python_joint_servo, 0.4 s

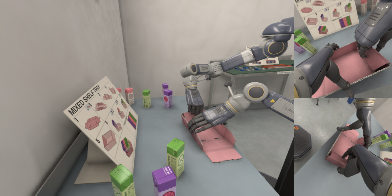R joints 23 66 -69 66 84 -82 -59, 531 -64 922, 1 -14 -99, -8 99 -14, 20, tips 15 24 124, 15 75 126, 7 44 74, -10 40 66, -22 39 60. L joints 30 31 -60 102 15 -75 49, 521 49 920, 6 -34 -94, -100 -8 -3, 96, tips 15 36 106, 21 -130 106, 4 -130 108, -12 -131 104, -31 -124 84. Torso joints 603. Base. Camera 775 584 1293, 1 -93 -37, -100 2 -7
right.servo_j([0.403, 1.149, -1.202, 1.146, 1.463, -1.436, -1.026])
right.gripper.move(0.020)
right.move_thumb(0.015, 0.024, 0.124)
right.move_index(0.015, 0.075, 0.126)
right.move_middle(0.007, 0.044, 0.074)
right.move_ring(-0.010, 0.040, 0.066)
right.move_little(-0.022, 0.039, 0.060)
left.servo_j([0.527, 0.540, -1.042, 1.784, 0.267, -1.311, 0.859])
left.gripper.move(0.096)
left.move_thumb(0.015, 0.036, 0.106)
left.move_index(0.021, -0.130, 0.106)
left.move_middle(0.004, -0.130, 0.108)
left.move_ring(-0.012, -0.131, 0.104)
left.move_little(-0.031, -0.124, 0.084)
torso.move(0.603)
base.move(0.000, 0.000, 0.000)

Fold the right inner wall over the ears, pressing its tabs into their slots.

right.servo_j([0.313, 1.224, -1.306, 1.114, 1.376, -1.463, -0.912])
right.gripper.move(0.018)
right.move_index(0.015, 0.069, 0.126)
right.move_middle(0.006, 0.044, 0.074)
right.move_little(-0.021, 0.039, 0.060)
left.servo_j([0.534, 0.527, -1.051, 1.780, 0.249, -1.288, 0.853])
left.move_thumb(0.012, 0.033, 0.108)
left.move_index(0.021, -0.130, 0.107)
left.move_ring(-0.012, -0.131, 0.105)
left.move_little(-0.030, -0.125, 0.084)
torso.move(0.601)
